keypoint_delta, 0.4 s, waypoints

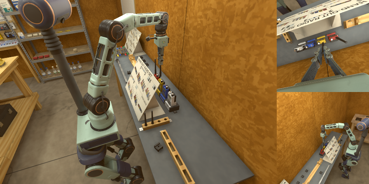R 114 464 931, -1 100 0, -24 0 97, 8. Base. Camera 1590, -5 61 79, 100 9 0

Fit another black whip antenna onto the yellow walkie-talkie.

R497506503499501510502500495 B500500500
